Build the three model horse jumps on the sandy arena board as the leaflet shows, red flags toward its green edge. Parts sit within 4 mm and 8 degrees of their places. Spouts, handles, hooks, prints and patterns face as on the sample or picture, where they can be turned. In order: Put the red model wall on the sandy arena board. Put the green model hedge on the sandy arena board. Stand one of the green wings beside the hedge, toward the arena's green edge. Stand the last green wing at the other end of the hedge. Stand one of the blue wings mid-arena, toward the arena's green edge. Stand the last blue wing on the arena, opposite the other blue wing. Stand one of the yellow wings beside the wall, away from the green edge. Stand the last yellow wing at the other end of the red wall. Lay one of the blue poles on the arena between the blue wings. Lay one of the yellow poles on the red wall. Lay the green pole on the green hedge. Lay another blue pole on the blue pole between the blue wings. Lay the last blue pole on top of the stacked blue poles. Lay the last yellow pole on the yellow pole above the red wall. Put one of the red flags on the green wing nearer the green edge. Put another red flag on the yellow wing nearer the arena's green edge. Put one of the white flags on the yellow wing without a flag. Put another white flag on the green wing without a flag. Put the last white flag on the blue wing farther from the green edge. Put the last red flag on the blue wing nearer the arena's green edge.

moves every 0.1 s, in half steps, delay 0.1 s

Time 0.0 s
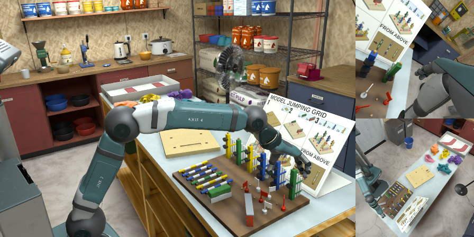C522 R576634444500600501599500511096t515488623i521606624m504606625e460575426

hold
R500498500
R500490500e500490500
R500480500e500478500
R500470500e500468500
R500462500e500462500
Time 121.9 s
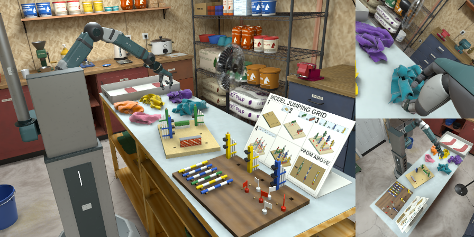C522 R473628699497600505586500551019t515523624i515570625m507543574e389531635

B469500500
B464500501
B460500501
B456500501
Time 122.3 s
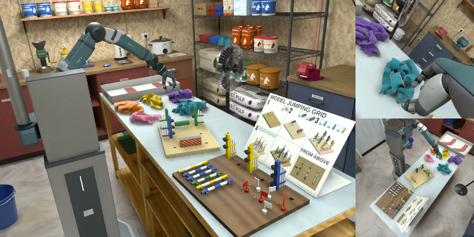C522 R479628686497600505586500551019t515523624i515570625m507543574e395531624

B451500501
B447500501
B444500501
B441500501
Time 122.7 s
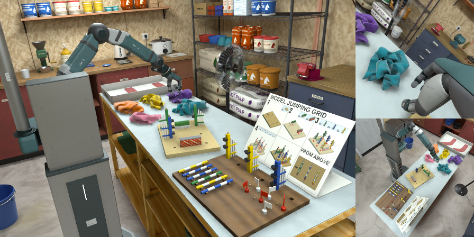C522 R487628670497600505586500551019t515523624i515570625m507543574e404531606

B437500501
B434500501
B432500501
B429500501
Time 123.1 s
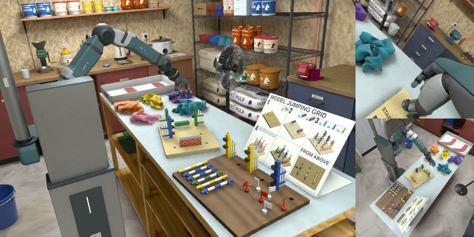C522 R498628647497600505586500551019t515523624i515570625m507543574e415531582

B428500501
B426500501
B425500501
B423500501
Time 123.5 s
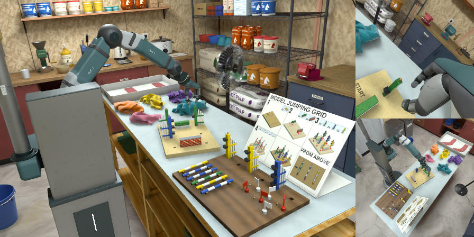C522 R513628617497600505586500551019t515523624i515570625m507543574e429531555

B423500501
B422500501
B422500501
B423500501
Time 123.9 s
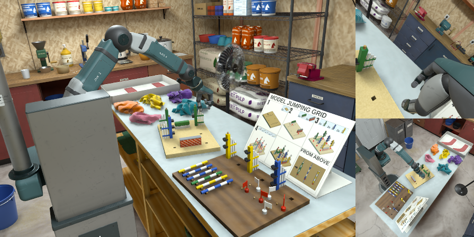C522 R528628588497600505586500552019t515523624i515570625m507543574e443531526

B424500501
B425500501
B426500501
B428500501
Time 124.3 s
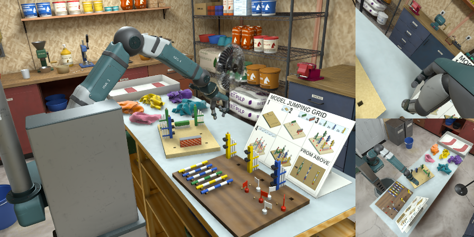C522 R540628563497600505586500552019t515523624i515570625m507543574e458531498

B429500501
B431500501
B435500501
B438500501
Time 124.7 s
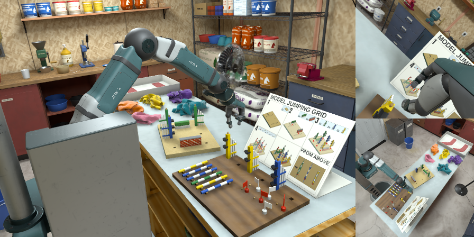C522 R554628536497600505585500552019t515523624i515570625m507543574e471531471

B441500501
B444500501
B447500501
B451500501
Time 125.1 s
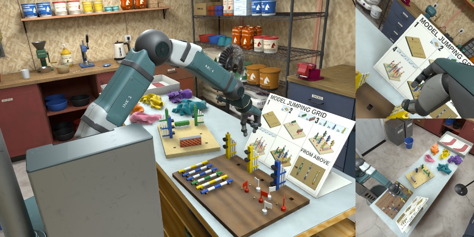C522 R565628514497600505585500552019t515523624i515570625m507543574e483531448

B456500501
B460500501
B464500500
B469500500
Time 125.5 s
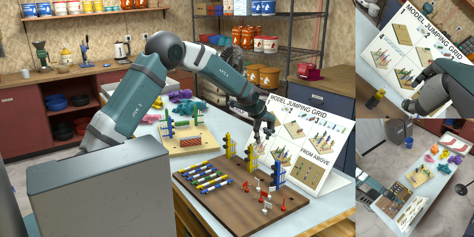C522 R574628496497600505585500552019t515523624i515570625m507543574e491531432

B474500500
B479500500
B484500500
B488500500
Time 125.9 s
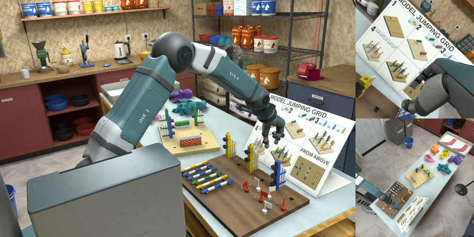C522 R579628487496600505585500552019t515523624i515570625m507543574e497531421

B493500500
hold
hold
hold
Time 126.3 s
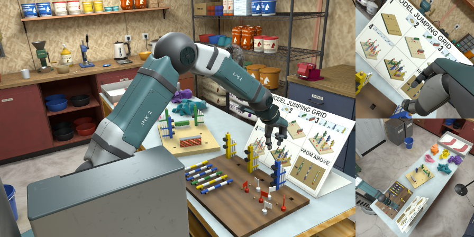C522 R580628484496600505585500552019t515523624i515570625m507543574e498531418

hold
hold
hold
hold
R501506480500502500500
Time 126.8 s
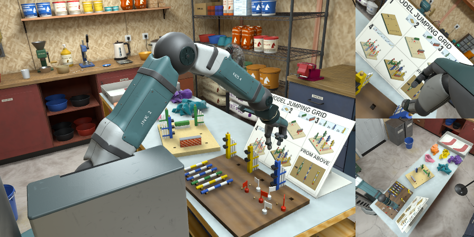C522 R580628484497600505585500552019t515523624i515570625m507543574e498531418

R502514460499504499500
R502516452499504499500
R503514456499504499500
R502508473500504500500
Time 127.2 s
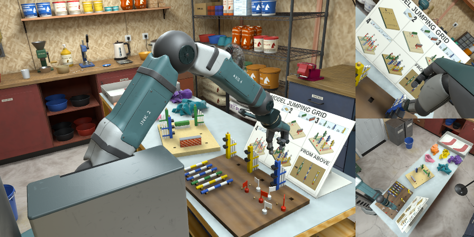C522 R580630479497600505586500551019t515523624i515570625m507543574e498529416

hold
hold
hold
R501516499
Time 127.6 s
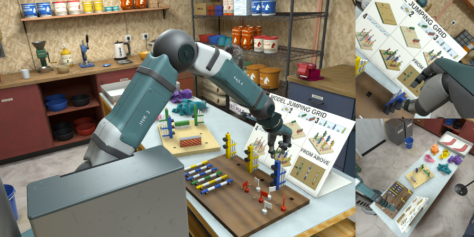C522 R581632475497600505587500549019t515523624i515570625m507543574e498529415

R503532500
R503540500
R500534500
R499520499
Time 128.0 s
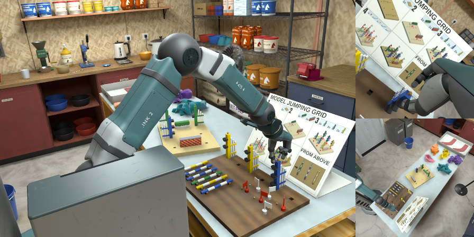C522 R581638475497600505587500549019t515523624i515570625m507543574e500531416

hold
R500500500
Rt500504500i500495500
hold
Rt500504500i500495500
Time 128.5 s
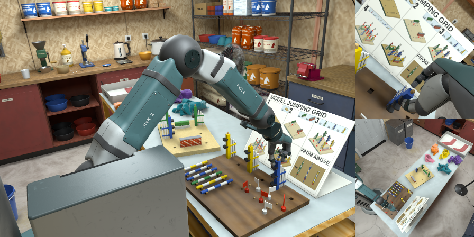C522 R581640475497600505587500549018t515523624i515570625m507543574e501532417

R500500500t500504500i500495500
Ri500495500
Rt500503500i500495500
Rt500503500i501494500
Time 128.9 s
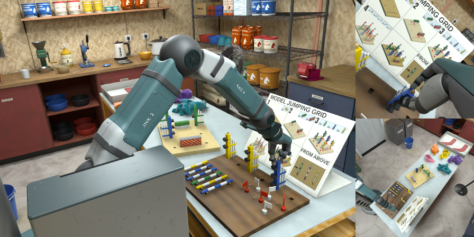C522 R581640475497600505587500549010t515528624i515564626m507543574e501532417

Rt500503500i501494500
Rt500504500i501494500
Rt500502500i500496499
Rt500509497i501491496m500500498
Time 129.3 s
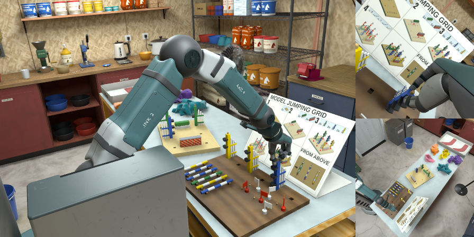C522 R581640475497600505587500549005t515530624i516558626m507543574e501532417

Rt501515495i502485493m500500497
Rt502517494i503484493m500500497
Rt502517495i503484494m500500497
Rm500500497
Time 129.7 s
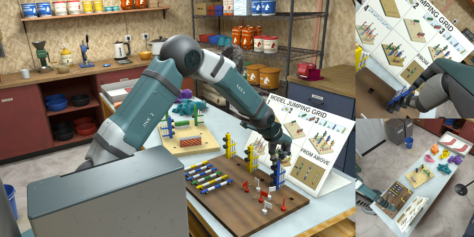C522 R581640475497600505587500549003t515531624i516556625m507543571e501532417

Rm500500497
Rm500500497
hold
Rm500500497
hold
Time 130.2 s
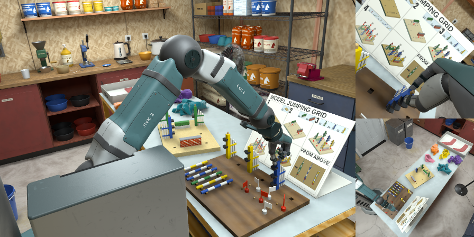C522 R581640475497600505587500549003t515532624i517557625m507543567e501532417

R499500501
Rm500501498
hold
hold
R500480500
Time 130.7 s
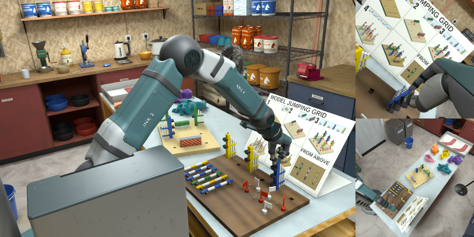C522 R581640475497600505587500549004t515532624i517557625m507544563e501532417

R501460499
R506446489
R512442478500504500500
R521428464500508500500
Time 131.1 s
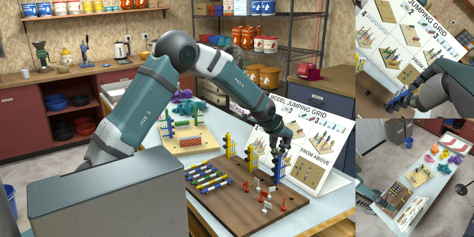C522 R582631473498600504587500549004t515532624i517557626m507545563e499529415

R527414453500510500500
R532404446499510501500
R533402445499512501500
R533408448500512500500
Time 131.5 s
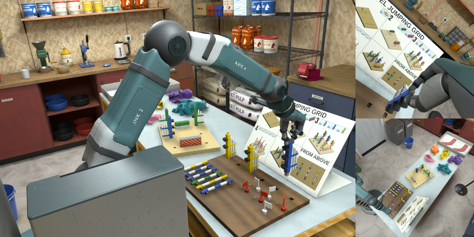C522 R587613464498600505591500542004t515532624i517557626m507545563e495524408

R530414450500510500500
R524430459500508500500
R518450470500506500500
R511472482
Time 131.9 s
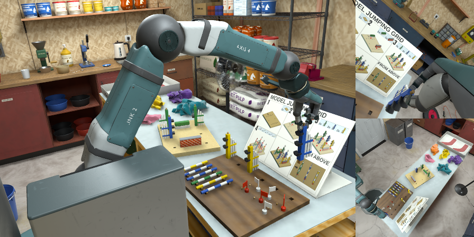C522 R593597455498600505593500536004t515532624i517557626m507545563e492520403

R505490493t503516495m500501499
hold
hold
hold
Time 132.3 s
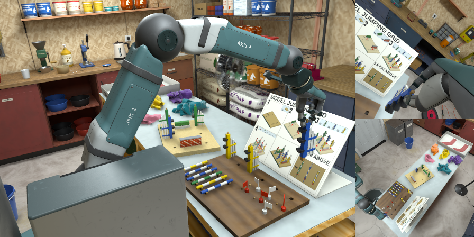C522 R594594453498600505594500535004t516532624i517557625m507545563e491520402

hold
B503500500
B508500500
B514500500
B520500500
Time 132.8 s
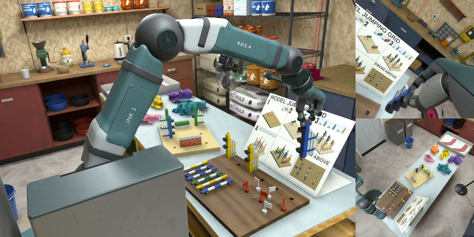C522 R594594454498600505594500535004t516532624i517557625m507546562e491520403

B526500500
B531500500
B536500499
B541500499
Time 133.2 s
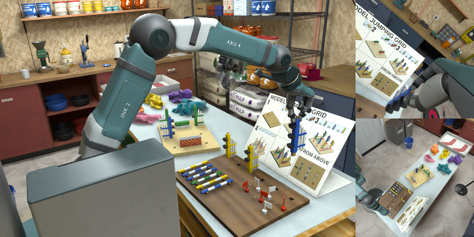C522 R589594463498600505594500535004t516532624i517557625m507546562e486520412

B546500499
B551500500
B556500500
B560500499
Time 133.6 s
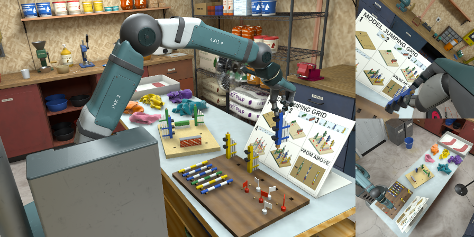C522 R581594477498600505594500535004t516532624i517557625m507546562e477520429

B563500499
B566500499
B569500499
B571500499
